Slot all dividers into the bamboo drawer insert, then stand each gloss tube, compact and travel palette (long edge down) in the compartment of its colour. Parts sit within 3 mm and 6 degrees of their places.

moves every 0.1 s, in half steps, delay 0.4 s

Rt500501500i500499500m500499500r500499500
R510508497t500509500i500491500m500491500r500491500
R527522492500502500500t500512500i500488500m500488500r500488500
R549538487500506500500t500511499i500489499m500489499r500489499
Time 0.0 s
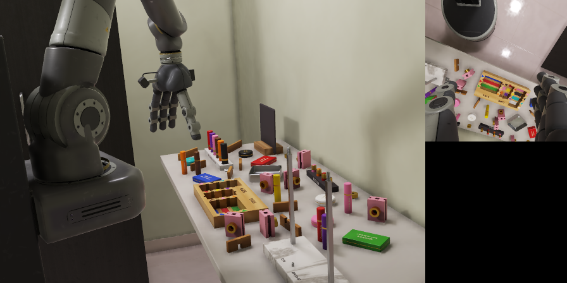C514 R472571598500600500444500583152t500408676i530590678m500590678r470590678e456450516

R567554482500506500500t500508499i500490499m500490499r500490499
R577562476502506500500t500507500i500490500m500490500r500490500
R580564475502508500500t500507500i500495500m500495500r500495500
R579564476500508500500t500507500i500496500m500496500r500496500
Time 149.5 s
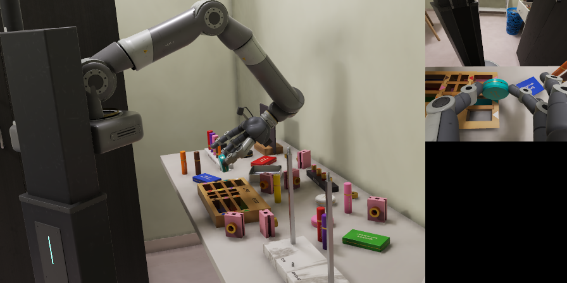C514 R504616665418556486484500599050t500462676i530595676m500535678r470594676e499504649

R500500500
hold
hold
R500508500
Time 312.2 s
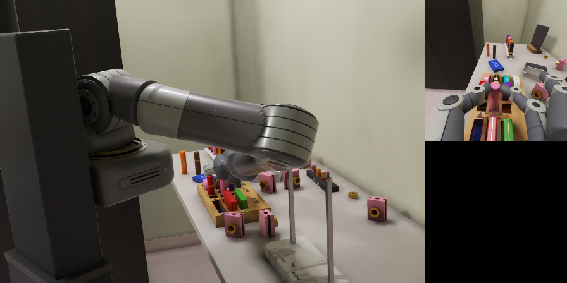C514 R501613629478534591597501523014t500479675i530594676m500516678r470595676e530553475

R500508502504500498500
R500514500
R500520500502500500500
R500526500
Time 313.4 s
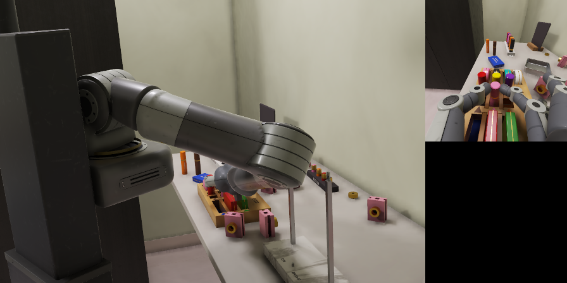C514 R500622629478532592597500523015t500478676i530600674m500516678r470599674e528561475

Rt500501500i500501500m500498500r500500499
R500502500t500499500m500501500r500502499
Rt500497500i500502499m500503500
Rt500496500m500504500
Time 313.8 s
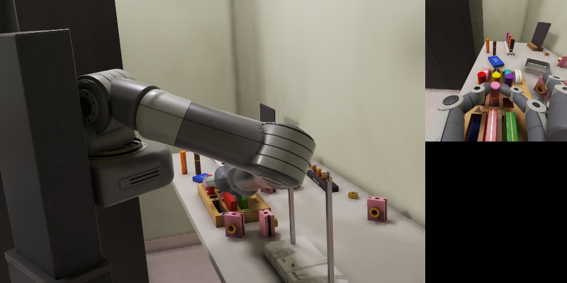C514 R501622629478532592597500523015t500478676i530599674m500516678r470599674e528561475

Rt500496500
Rt500498500i500508495m500504500r500508495
Ri500515491m500503500r500516490
Ri500518488r500518488
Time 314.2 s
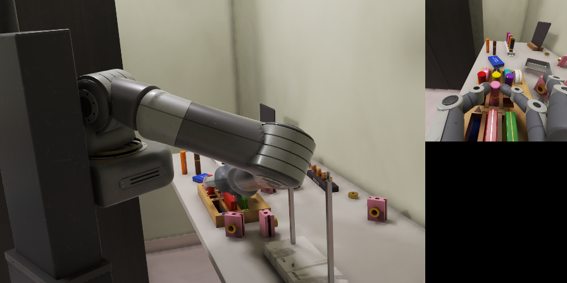C514 R501622629478533592597500523018t500476676i530600674m500518678r470600674e528561475

Ri500516489r500516489
Ri500511492m500501500r500510492
Ri500507495r500506495
Rr500503497
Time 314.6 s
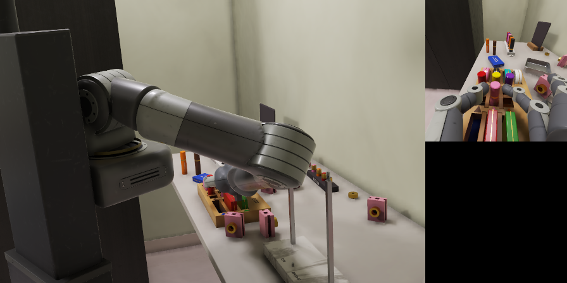C514 R501622629478533592597500523025t500474676i530610668m500522678r470610668e528561475

R500494500t500501500
R500476500i500501499
R498460508498500500500t500496500i500501499m500504500
R486452533490500497500t500496500
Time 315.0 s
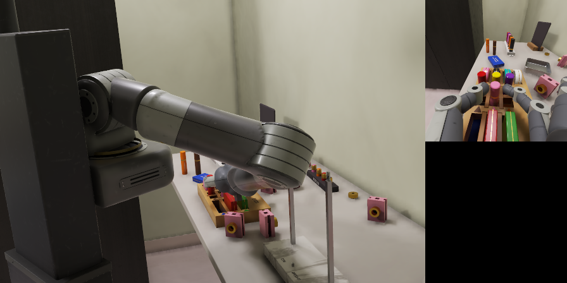C514 R501622629478533592597500523026t500474676i530623658m500523678r470623658e528561475

R474456563480500495500e540458576
R467474584474498493500e548452613
R463490592472498492500e544446641
R463496592472500492500e532440648
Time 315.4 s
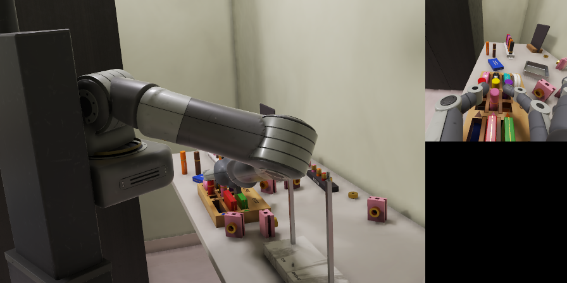C514 R500616630478534591597500523029t500473676i530624657m500525678r470624657e529558475

R463496592473500490500e516450647
R463494592473500490500e502462642
R463496590473498490500
R463496590473498490500e469426652
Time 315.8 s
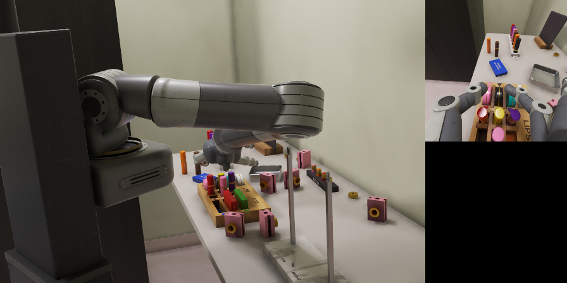C514 R493611649479552582597500525033t500470676i530624657m500527678r470624657e539546499

R463492592474500491500e454432646
R463494592473500490500e438442645
R462494596473498488500e428458634
R460494598473498488500e418482630
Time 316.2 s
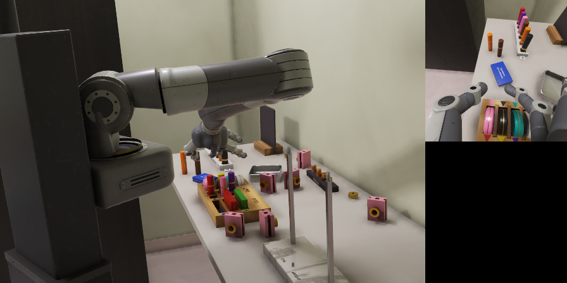C514 R485611669482570569597499526034t500470676i530625657m500527678r470624657e539533533

R461496594473498488500e409500625
R463496584474498491500e408514611
R468496576478500491500
R474496569482500491500
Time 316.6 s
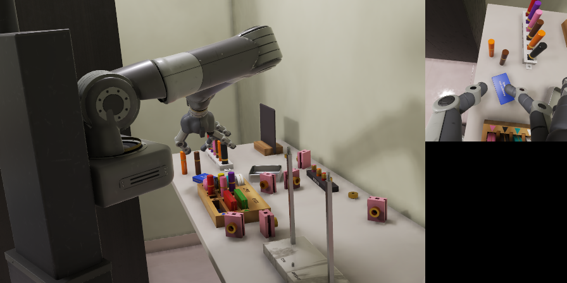C514 R476610690487584552596497527034t500470676i530625657m500527678r470624657e526521565

R479500555486500493500
R483502545488500495500
R488500541490500493500
R486500541490500493500
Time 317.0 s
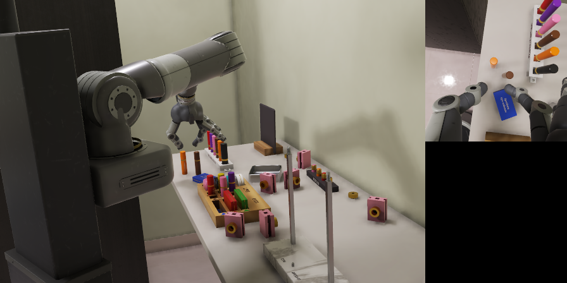C514 R468610708493593535595497530034t500470676i530625657m500527678r470624657e506524590

R486512533492500496500
R491526524494500496500
R499524514
R500510506
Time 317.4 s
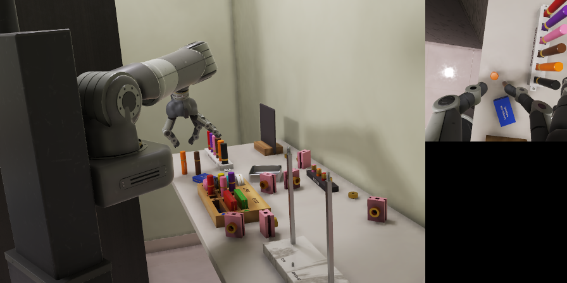C514 R465610718496597525595496531034t500470676i530625657m500527678r470624657e487529603

R502500500
hold
hold
hold
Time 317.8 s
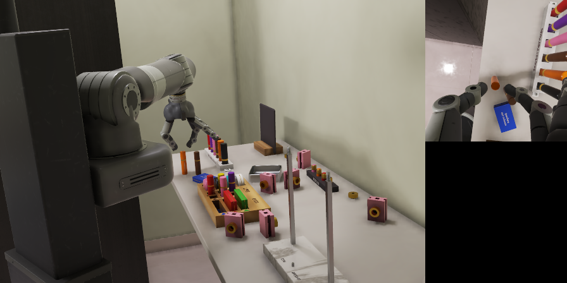C514 R462615723498598521595496531034t500470676i530625657m500527678r470624657e470537610

R498514498498500500500
R496528498
R496532500
R500528498
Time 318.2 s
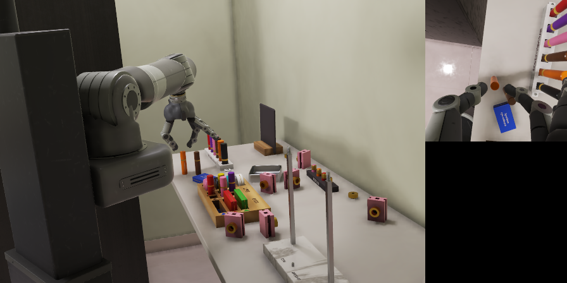C514 R463614723498598522595495531034t500470676i530625657m500527678r470624657e471536610

R502516498
hold
hold
Rt500505500m500495500
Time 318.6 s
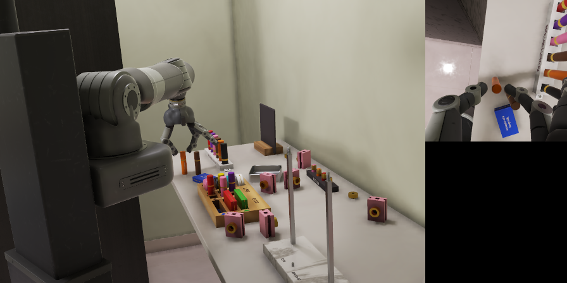C514 R462620722498598521595495531034t500470676i530625657m500527678r470624657e469539610

R500500500t500512500m500488500
Rt500503499i500499501m500495499r500499501
Rt500503500i500500499m500497500r500501500
Rt500501500m500499500
Rt500505499i500499501m500493498r500498501
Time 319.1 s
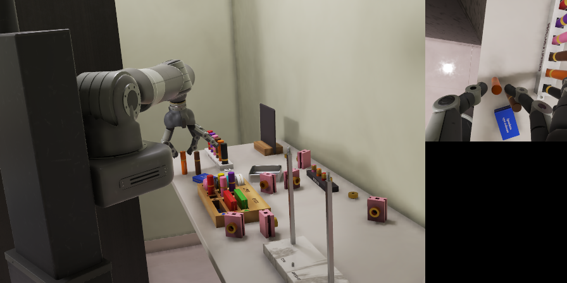C514 R462621722498598521595495531033t500471676i530625657m500527678r470624657e468540610

Rt500509498i500496503m500487496r500494505
Rt500501500i500501500m500498500r500501499
Rt500504499i500498502m500494498r500503497
Rt500507497i500495505m500489496r500501499
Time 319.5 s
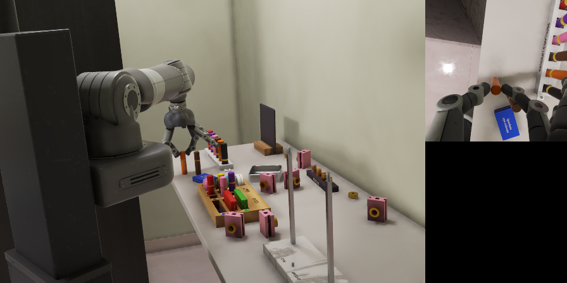C514 R462621722498598521595495531021t500476676i530624657m500520678r470625656e468541610

Rt500509496m500485494r500495504
Ri500492506r500494505
Rt500509497i500491506r500494504
Ri500492506r500496503
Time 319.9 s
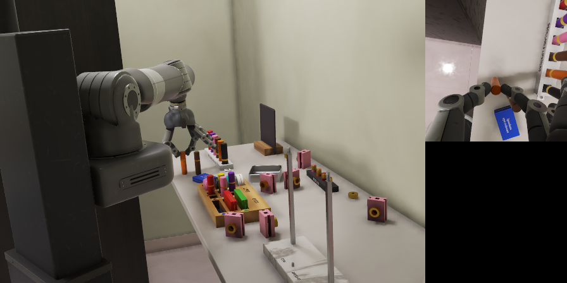C514 R462621722498598521595495531017t500478676i530624658m500519678r470619662e468540610

Ri500492505r500497502
R500496500i500492505r500495503
R500478500i500495503r500497502
R500454498i500494503r500497502
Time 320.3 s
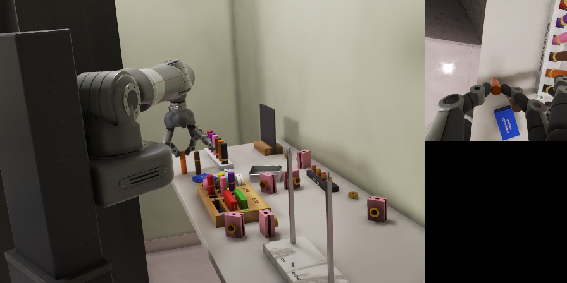C514 R462622722498598521595495531015t500479675i530614666m500518678r470612667e468541610

R502426494i500494503r500497502
R507412488500498500500r500498501
R516428473500494500500i500495502
R525456453500490500500i500495502
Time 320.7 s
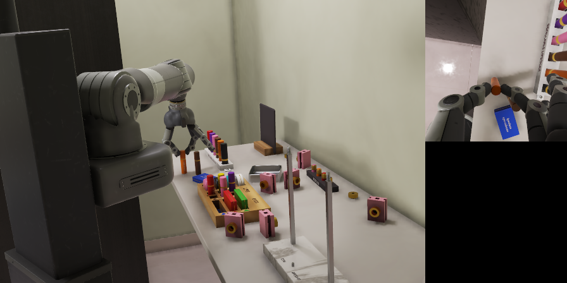C514 R462621722498598521595495531015t500479675i530605671m500518678r470607671e469539610

R534472438498488502500r500498501
R538480424498484502500
R543488414498480500500
R547492409498480502500i500499501r500497501
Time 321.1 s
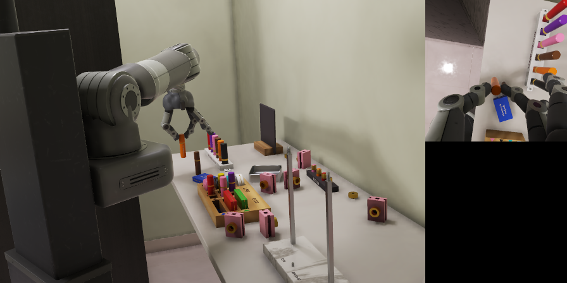C514 R463605721498598521595495532015t500479675i530600674m500518678r470605672e478528607

R549492407498480502500
R549490407498480502500e581488416
R550492405498480502500r500496502
R549492407498480502500
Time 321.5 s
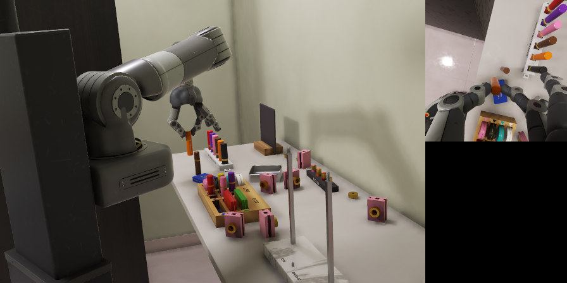C514 R470599706496598521591494542015t500479675i530596676m500518678r470603673e499519594

R549492407498480500500r500495502
R550492405498478500500
R547490407498478502500e547504411
R549492407498480502500e541508412
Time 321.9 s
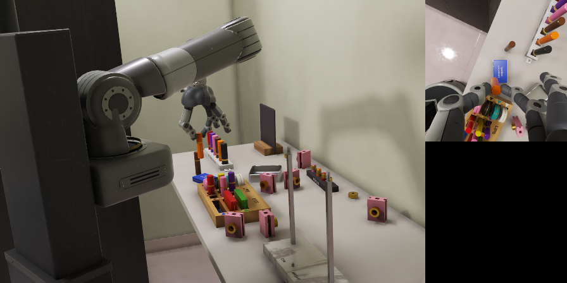C514 R481597685493598521583494555015t500479675i530595676m500518678r470600674e517515575

R549492407498480502500e535506410
R547490407498480502500e529506408
R547498411498480500500e523510415
R540518424498482500500e520526425
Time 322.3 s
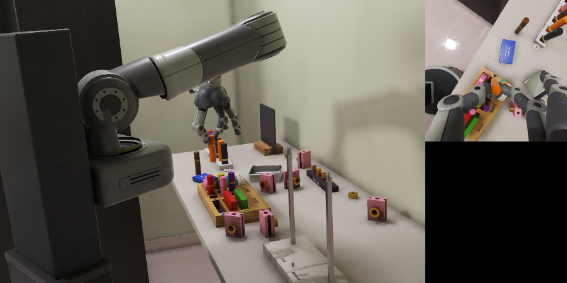C514 R492594664490598520573494568015t500479675i530595677m500518678r470595676e529513555

R531542442498488502500e515534447
R518562469498494502500e509538476
R507570490e508546496
R500560500
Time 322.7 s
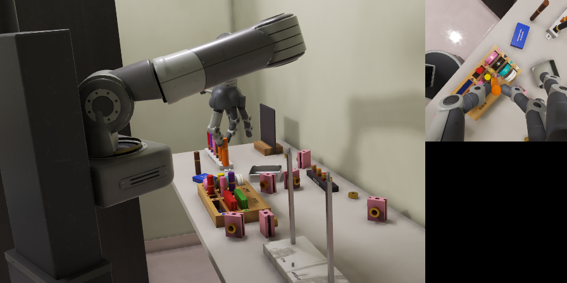C514 R502592643487598518562494578015t500479675i530595677m500518678r470595676e536515534

R500546502
R500522500
R500506500
hold
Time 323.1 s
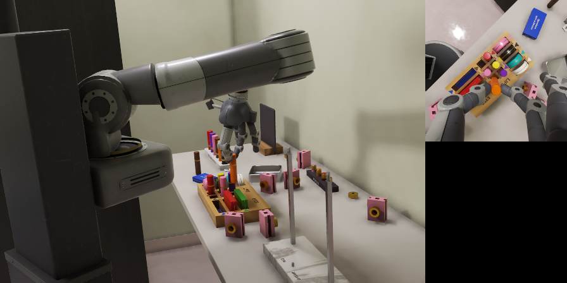C514 R508605633485598516556495583015t500479675i530595677m500518678r470595676e539524526

hold
R500508500500500498500
R500518500498500496500
R500526502
